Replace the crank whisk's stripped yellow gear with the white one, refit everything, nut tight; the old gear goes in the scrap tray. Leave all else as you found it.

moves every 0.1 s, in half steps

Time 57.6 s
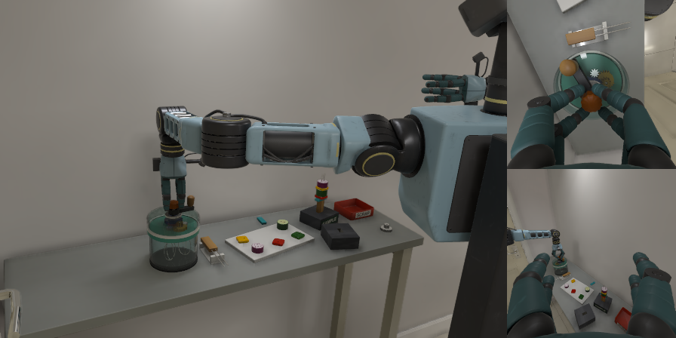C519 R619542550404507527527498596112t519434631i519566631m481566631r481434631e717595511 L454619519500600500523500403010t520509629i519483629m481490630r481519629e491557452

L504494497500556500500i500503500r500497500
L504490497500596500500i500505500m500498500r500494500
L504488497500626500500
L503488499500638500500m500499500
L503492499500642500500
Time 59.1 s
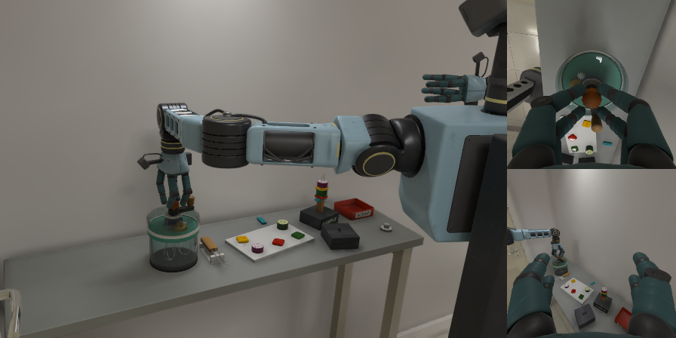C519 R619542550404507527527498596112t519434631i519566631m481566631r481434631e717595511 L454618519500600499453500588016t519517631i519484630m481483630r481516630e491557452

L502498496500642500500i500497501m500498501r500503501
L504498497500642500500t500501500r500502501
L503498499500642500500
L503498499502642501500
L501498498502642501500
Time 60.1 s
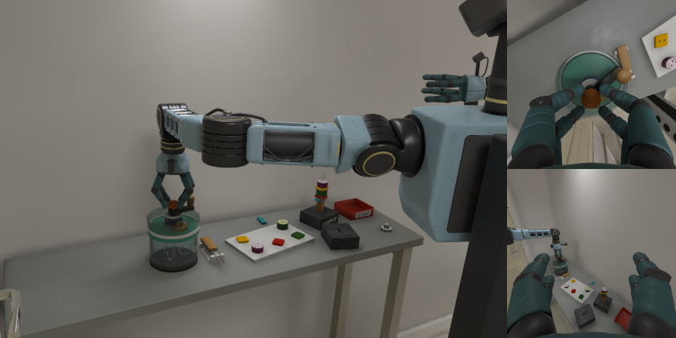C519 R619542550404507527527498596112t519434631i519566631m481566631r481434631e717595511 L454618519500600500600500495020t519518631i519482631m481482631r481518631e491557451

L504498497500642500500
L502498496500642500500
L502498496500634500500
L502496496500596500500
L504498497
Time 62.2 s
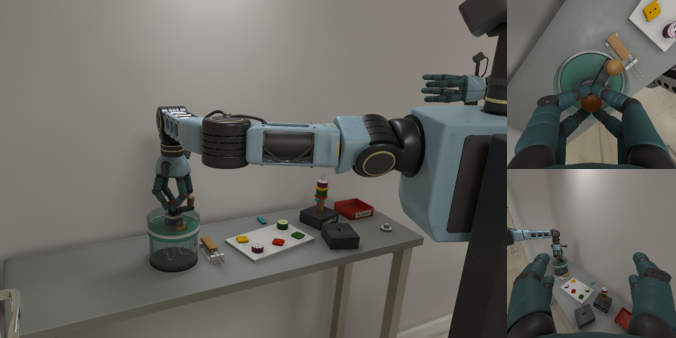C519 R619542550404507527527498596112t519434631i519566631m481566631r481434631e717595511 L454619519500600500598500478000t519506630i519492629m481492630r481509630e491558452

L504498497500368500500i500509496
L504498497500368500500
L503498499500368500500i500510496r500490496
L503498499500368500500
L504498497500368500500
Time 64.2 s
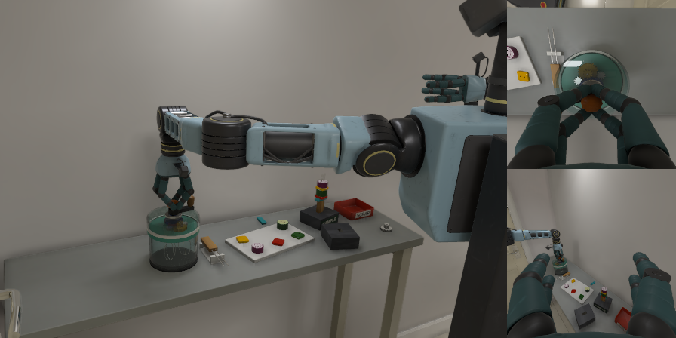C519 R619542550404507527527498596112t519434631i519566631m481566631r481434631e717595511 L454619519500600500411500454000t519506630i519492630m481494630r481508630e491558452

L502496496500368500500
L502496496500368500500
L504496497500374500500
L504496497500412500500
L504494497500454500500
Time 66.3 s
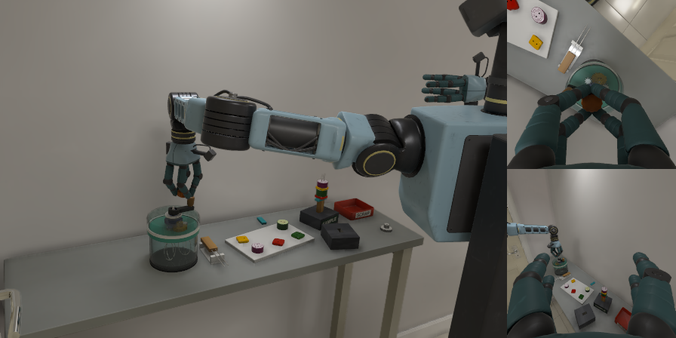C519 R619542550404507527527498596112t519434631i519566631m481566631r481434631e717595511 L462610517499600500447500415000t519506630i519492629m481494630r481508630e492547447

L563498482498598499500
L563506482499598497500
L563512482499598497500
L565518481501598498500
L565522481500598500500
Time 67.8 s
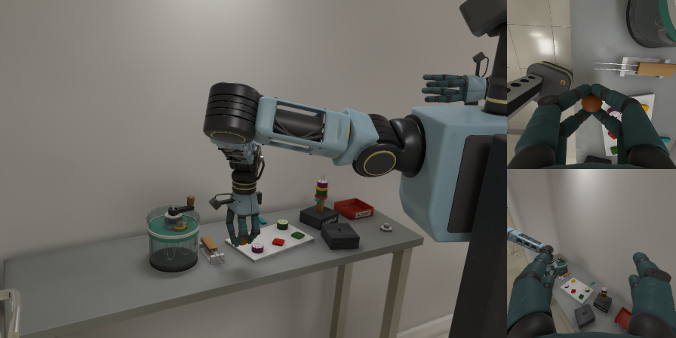C519 R619542550404507527527498596112t519434631i519566631m481566631r481434631e717595511 L500638508500600500451500587000t519506630i519492629m481494630r481508630e494542443

L521596493500532500500
L512582495500518500500
L506558496
L504538497
L502518496
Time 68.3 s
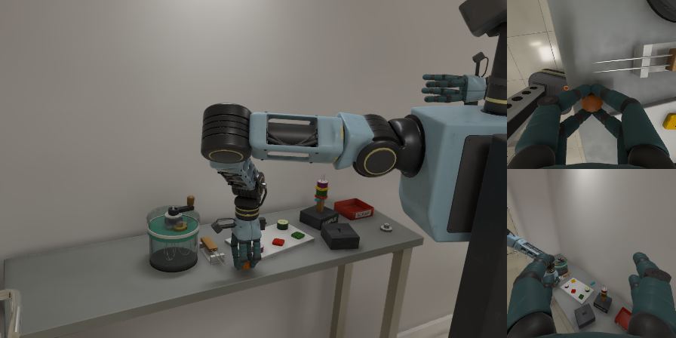C519 R619542550404507527527498596112t519434631i519566631m481566631r481434631e717595511 L502655507500600499465501594000t519506630i519492629m481494630r481508630e492553447

hold
hold
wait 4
L500500500
hold
hold
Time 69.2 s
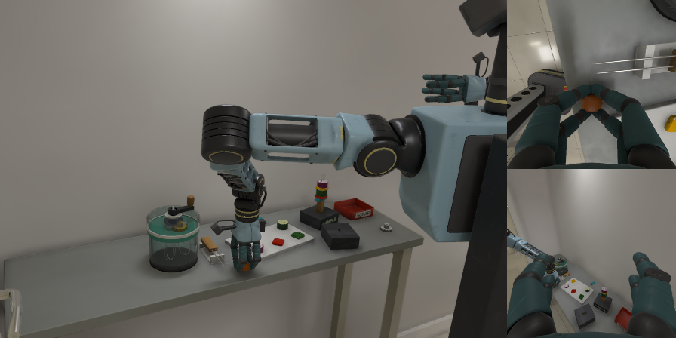C519 R619542550404507527527498596112t519434631i519566631m481566631r481434631e717595511 L502656507500600500465500594000t519506630i519492629m481494630r481508630e492554448

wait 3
L501500498502500501500
L501504498
L502506496
L504508497
L503510499
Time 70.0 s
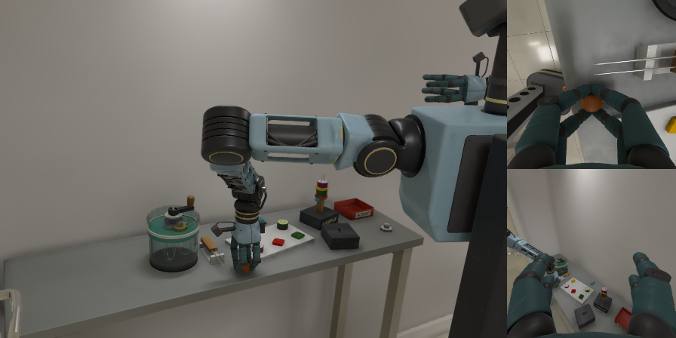C519 R619542550404507527527498596112t519434631i519566631m481566631r481434631e717595511 L502656507500600500465500594000t519506630i519492629m481494630r481508630e492554448

L501510498
L501510498
L501498498
hold
hold
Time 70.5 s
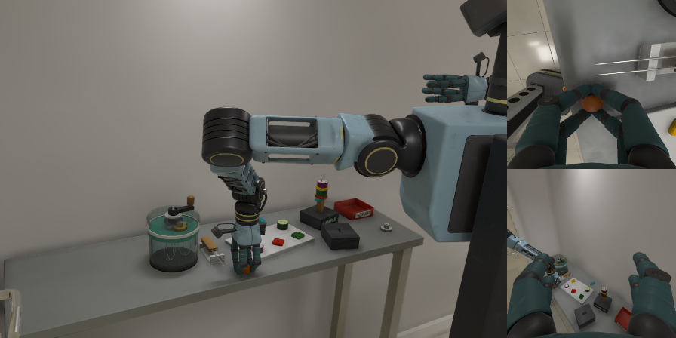C519 R619542550404507527527498596112t519434631i519566631m481566631r481434631e717595511 L502658507500600500465500594000t519506630i519492629m481494630r481508630e492555448

hold
hold
hold
Li500502499r500497498
Li500498500r500502500
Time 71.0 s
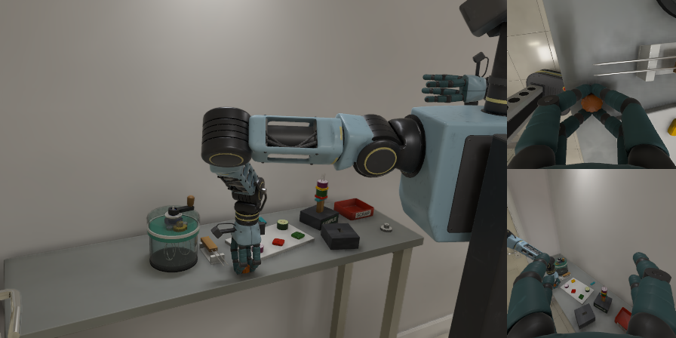C519 R619542550404507527527498596112t519434631i519566631m481566631r481434631e717595511 L502658507500600500465500594000t519506630i519492630m481494630r481509630e492555448

Lr500502500
Li500498500m500509496r500502500
Li500498500m500507497r500502500
Lt499498499i500498499m500504498r500502499
Lt499500501i500498500m500501500r500502500
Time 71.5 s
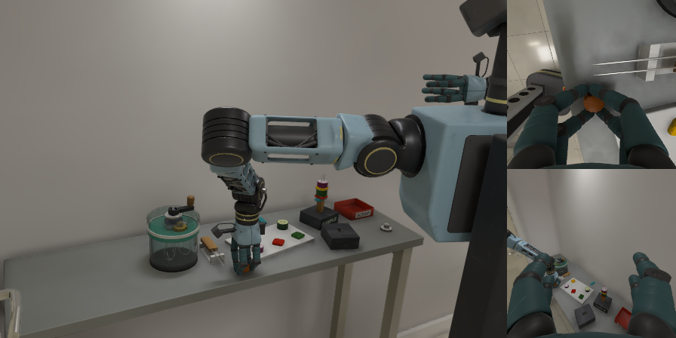C519 R619542550404507527527498596112t519434631i519566631m481566631r481434631e717595511 L502658507500600500465500594000t520503629i519488630m481498628r481514630e492555448

hold
hold
Lt500503499i500498499m500498499r500502499
Lt500503499m500498499
Lt500503499i500498499
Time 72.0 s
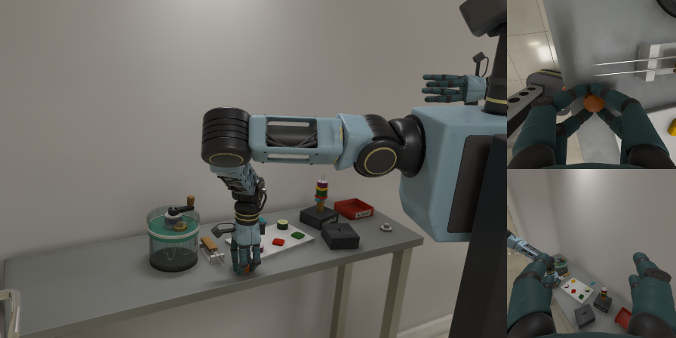C519 R619542550404507527527498596112t519434631i519566631m481566631r481434631e717595511 L502658507500600500465500594004t521506630i519486629m481495629r481516630e492555448

Lt499503499i500497500m500498500r500502499
Lt499503499i500496500m500497500r500503500
Lt498504499r500504500
Lt499506501i500496500m500497500
hold
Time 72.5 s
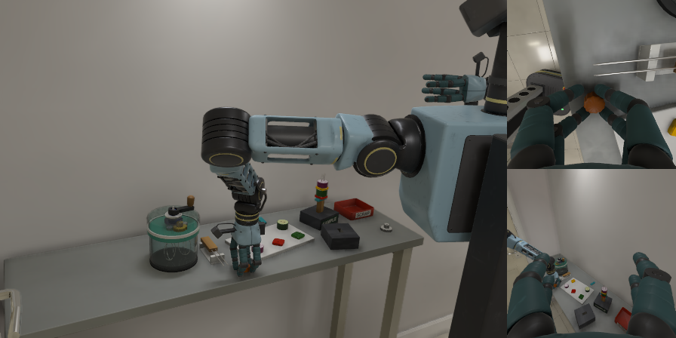C519 R619542550404507527527498596112t519434631i519566631m481566631r481434631e717595511 L502658507500600500465500594015t519513629i519482629m481490629r481520629e492555448

Lt502509503m500495502r500502501
Lt501508502i500499501m500495501
Lt500506501i500500501r500500501
Lt498506501m500496501r500500501
L501500498t498506501i500500501m500496501
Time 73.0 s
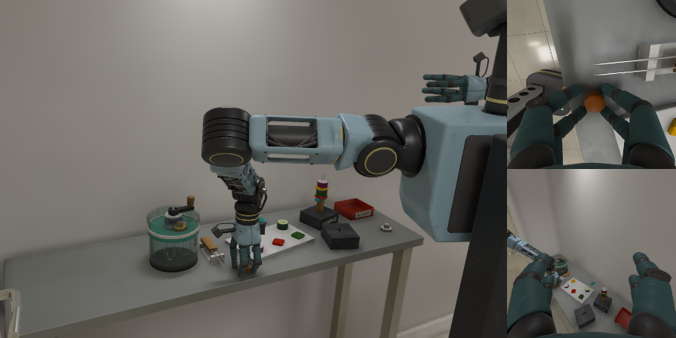C519 R619542550404507527527498596112t519434631i519566631m481566631r481434631e717595511 L502657507500600500465500594025t520521631i519480630m481485630r481521630e492555448

L501498498t499505500i500494501m500489501r500505501
L501488498m500489500
L501472498t500503500m500489500
L501450498t500501500m500495500
L504434497t500499500m500499500
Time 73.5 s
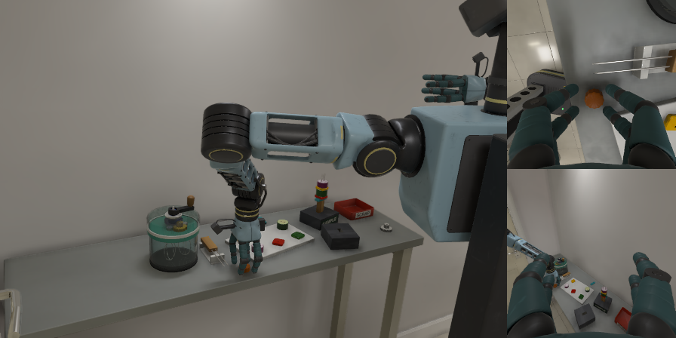C519 R619542550404507527527498596112t519434631i519566631m481566631r481434631e717595511 L502654507500600500465500594036t518527631i519474631m481473631r481525631e492552447

L504424497t500499500
L501418498
L496410500500498500500
L487402504500496500500
L469396509497492501500
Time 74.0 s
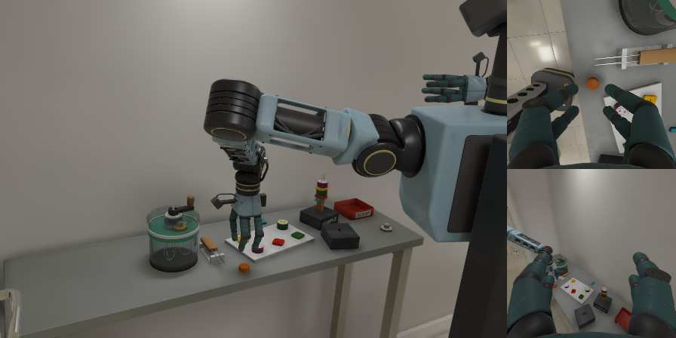C519 R619542550404507527527498596112t519434631i519566631m481566631r481434631e717595511 L502638507499600501465499594036t518526631i519474631m481473631r481526631e494540442

L449394517497488501500
L428400524496482503500
L412412532496476503500
L399426537496472504500
L391440539495472506500
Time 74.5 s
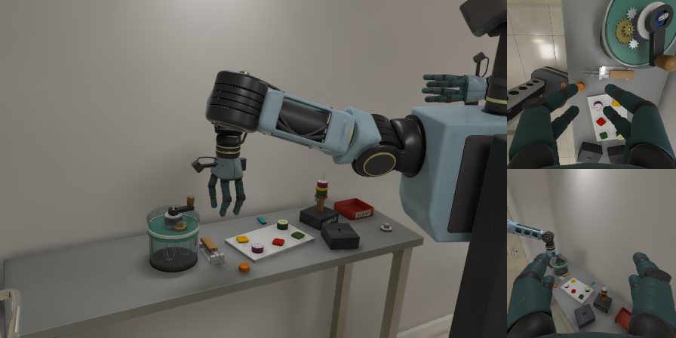C519 R619542550404507527527498596112t519434631i519566631m481566631r481434631e717595511 L486615513498600498452501588036t518526631i519474631m481473631r481526631e495537441

L385454541496472507500
L386468539496472507500
L398484534498474508500
L416498525496476507500
L443510516497482505500
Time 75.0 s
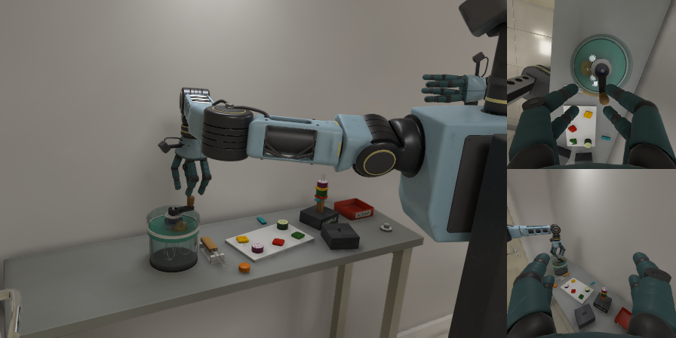C519 R619542550404507527527498596112t519434631i519566631m481566631r481434631e717595511 L463608521495600495436501577036t518526631i519474631m481473631r481526631e491555451

L467516508
L487514503498494504500
hold
hold
hold
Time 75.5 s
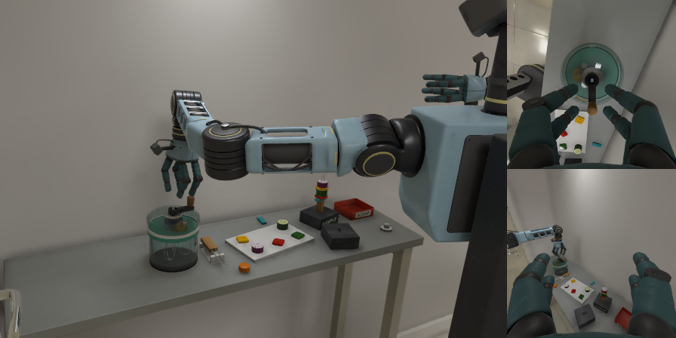C519 R619542550404507527527498596112t519434631i519566631m481566631r481434631e717595511 L458611522494600493432501573036t518526631i519474631m481473631r481526631e492563455

hold
L501508498
L501516498
L500532496502498501500
L500542496502496501500
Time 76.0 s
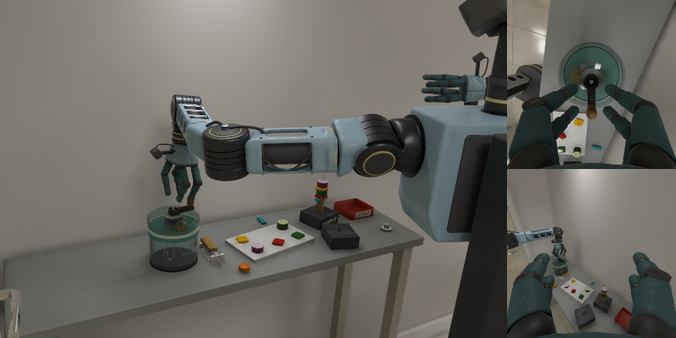C519 R619542550404507527527498596112t519434631i519566631m481566631r481434631e717595511 L458615522493600493432500573036t518526631i519474631m481473631r481526631e492563455

L500548496
L501548498501496503500
L501538498
L503526499
L504512497500498500500
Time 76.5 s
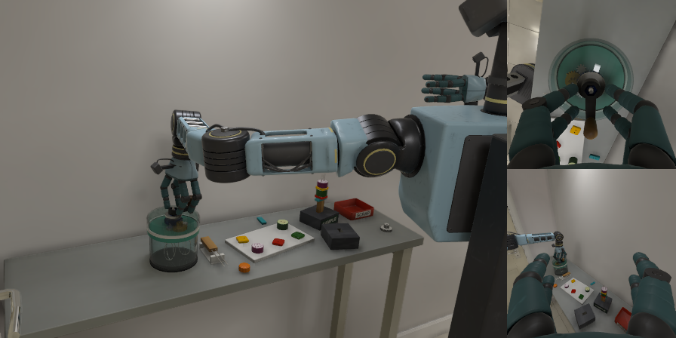C519 R619542550404507527527498596112t519434631i519566631m481566631r481434631e717595511 L458623522492600494430499572036t518526631i519474631m481473631r481526631e492565455

hold
L502500496
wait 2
Lt500494500i500504500m500505500r500495500
hold
Lt500494500i500504500m500505500r500495500
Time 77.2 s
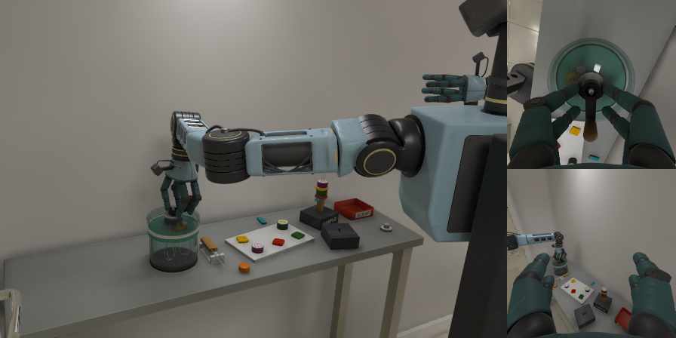C519 R619542550404507527527498596112t519434631i519566631m481566631r481434631e717595511 L458624522493600493430500571029t518522631i519476631m481476631r481523631e492565455

Lt500494500i500504500m500505500r500495500
Lt500499500i500499500m500505500r500495500
Li500499500m500505500r500495500
Lm500505500r500495500
Lm500505500r500495500
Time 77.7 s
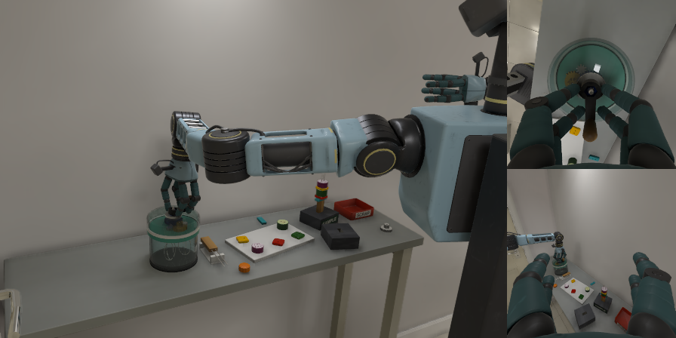C519 R619542550404507527527498596112t519434631i519566631m481566631r481434631e717595511 L457624522493600493430500571028t518521632i519476631m481483631r481516631e492565455

Lm500505500r500495500
Lt500498499m500501500r500499500
Lt500492497i500510497m500509496r500491496
Lt500486495i500519494m500518491r500482491
Lt500483493i500524490m500525487r500476487
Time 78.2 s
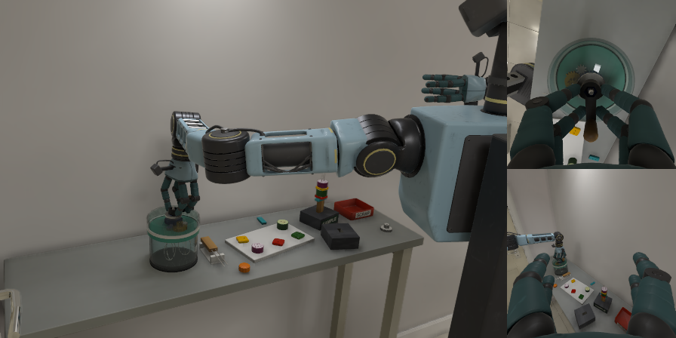C519 R619542550404507527527498596112t519434631i519566631m481566631r481434631e717595511 L457624522493600493430500571025t518519631i519478630m481485631r481513631e492565455

Li500523491r500477488
hold
hold
L504484497
L504470497
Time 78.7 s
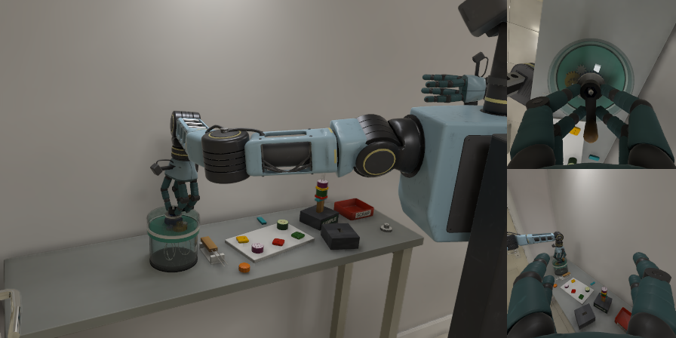C519 R619542550404507527527498596112t519434631i519566631m481566631r481434631e717595511 L457623522493600493430500571023t519518630i519479630m481486631r481512631e492565455

L504456496
L504452487500504500500t500490497i500515495m500517493r500484493
L508460462501512498500
L515472434503524495500e507358445
L522490402504532493500t500489496i500517494m500518492r500483492e523338431
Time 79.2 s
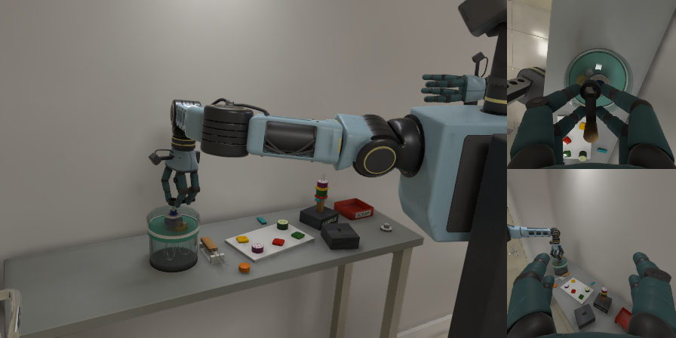C519 R619542550404507527527498596112t519434631i519566631m481566631r481434631e717595511 L459615516493600495437500577023t519518630i519479630m481486631r481513631e492552450

L525504378504538491500t500487496i500519493m500520490r500481491
L525522365505538489500t500486495i500522492m500523489r500478489
L523538369505538489500t500485494i500523491m500524488r500477488
L521558387504534491500
L517574412504528493500
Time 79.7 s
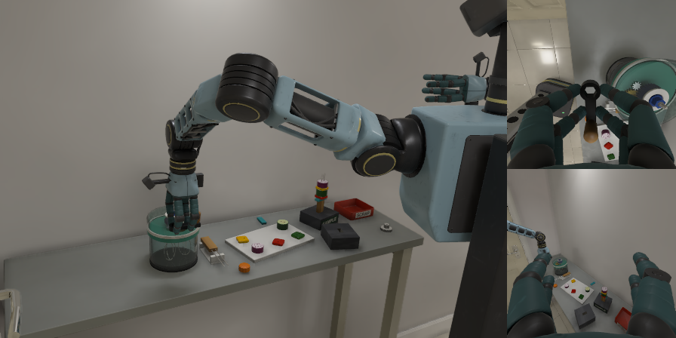C519 R619542550404507527527498596112t519434631i519566631m481566631r481434631e717595511 L464621492498600500458499591022t519518630i519479630m481486631r481512631e500530435

L511582447
L506582474499508497500
L504580491
L502578496
L504578497
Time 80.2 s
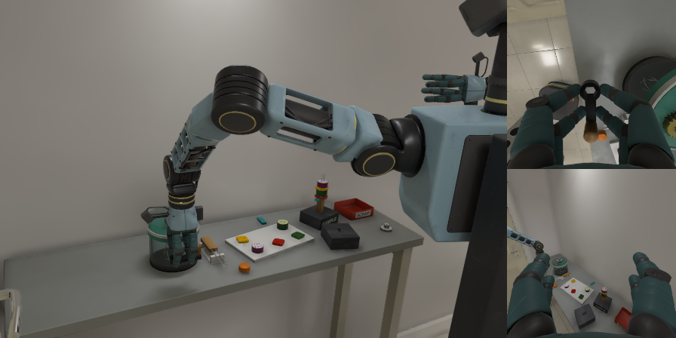C519 R619542550404507527527498596112t519434631i519566631m481566631r481434631e717595511 L465641486501600500465500594022t519517630i519479630m481486631r481512631e497535436

L501576498
L504574497
L503570499
L503556499
L501540498
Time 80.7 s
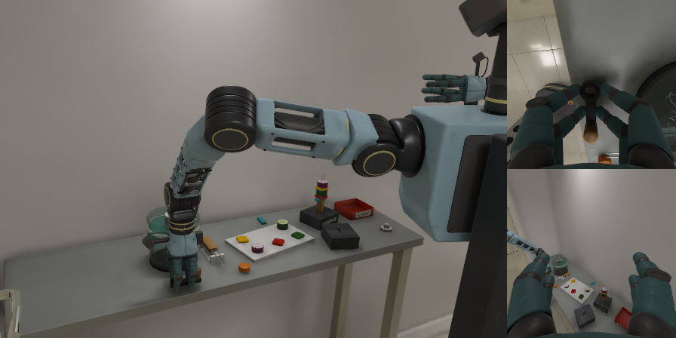C519 R619542550404507527527498596112t519434631i519566631m481566631r481434631e717595511 L465656486500600500465500594022t519517630i519479630m481486631r481512631e494544441

L501520498t499486495i501523491
Lt499491498i501516495m501517493r501484493
Li501516495m501517493r501484493
Lm501517492
Lt500489496i501518493m501519491r501481491
Lt500491497i501515495m501516493r501485493
Lt500497499i500505499m500505498r500495498
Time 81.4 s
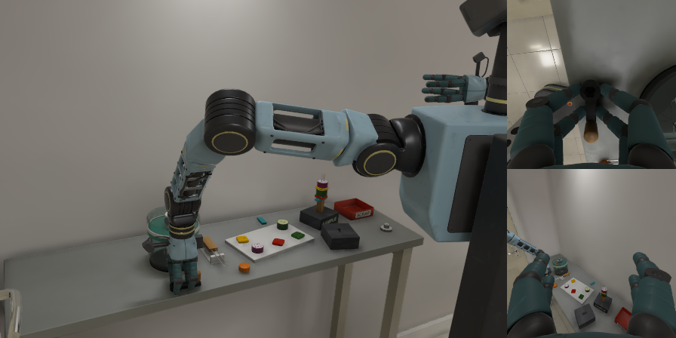C519 R619542550404507527527498596112t519434631i519566631m481566631r481434631e717595511 L465657486500600500465500594023t519518631i519479630m481486631r481513631e493546442

Lt500501500i500499500m500499500r500501500
Lt500503500i500497500m500497500r500503500
Lt500505500i500495500m500495500r500505500
Lt500508500i500492500m500488500r500513500
Lt500509500i500492500m500487500r500515500
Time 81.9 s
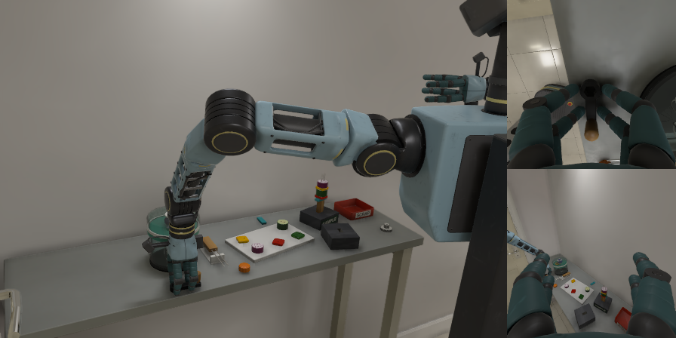C519 R619542550404507527527498596112t519434631i519566631m481566631r481434631e717595511 L465657486500600500465500594033t519523631i519474631m481481631r481518631e493546442

Lt500507500i500492500m500488500r500514500
Lt500505500i500497500m500491500r500510500
Lt500500501i500504500m500497500r500503500
L503498499t500509500i500496500m500492500r500509500
L503488499t500523499i500484500m500482500r500519500
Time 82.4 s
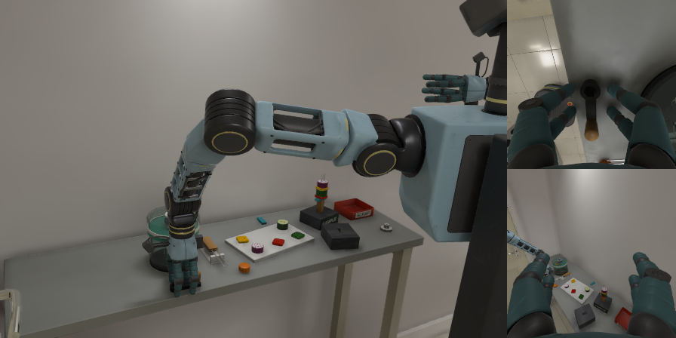C519 R619542550404507527527498596112t519434631i519566631m481566631r481434631e717595511 L465657486500600500465500594045t519530631i519469631m481469631r481532631e493546442

L501474498t500539497i500471500m500472500r500529500
L501452498t500529499i500469500m500470500r500529500
L504434497t500516500
L504424497t500503501i500489499
L503420499e518458473
